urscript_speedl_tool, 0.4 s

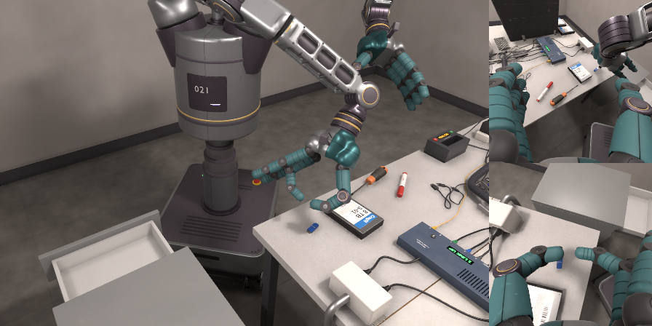R 178 709 815, -47 72 -51, -78 -6 63, 22, tips 0 -28 207, 37 159 211, 0 21 208, -37 159 211. L 453 507 1136, -8 48 -87, -99 -17 0, 202, tips 0 120 232, 37 -117 234, 0 -117 234, -37 -117 234. Camera 1052, 1 57 82, 100 -1 0

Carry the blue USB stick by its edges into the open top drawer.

speedl(in_tool([-0.103, -0.062, 0.070, 0.01, 0.04, 0.04]), a=5) # right
rq_move(220) # right
set_thumb([0.000, 0.000, 0.000]) # right
set_index([0.000, 0.000, 0.000]) # right
set_middle([0.000, 0.000, 0.000]) # right
set_ring([0.000, 0.000, 0.000]) # right
speedl(in_tool([0.000, 0.000, 0.000, 0.00, 0.00, 0.00]), a=5) # left
rq_move(0) # left
set_thumb([0.000, 0.000, 0.000]) # left
set_index([0.000, 0.000, 0.000]) # left
set_middle([0.000, 0.000, 0.000]) # left
set_ring([0.000, 0.000, 0.000]) # left
